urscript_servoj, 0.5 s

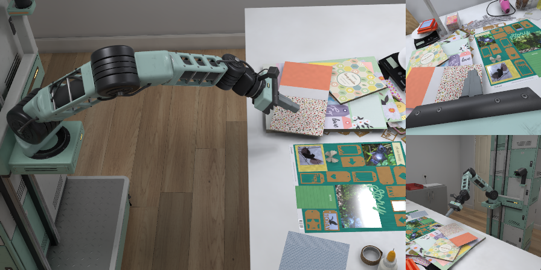R joints 27 47 52 96 -116 35 -84, 931 -63 107, 82 -3 -57, -4 -100 0, 0. Torso joints 476. Camera 784 -1249 1220, -7 70 -71, 100 4 -6
servoj([0.4789, 0.8239, 0.9132, 1.6806, -2.0212, 0.6089, -1.4588])
rq_move(255)
set_torso([0.476])

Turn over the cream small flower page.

servoj([0.5475, 0.9150, 0.9080, 1.7399, -2.2435, 0.6182, -1.3205])
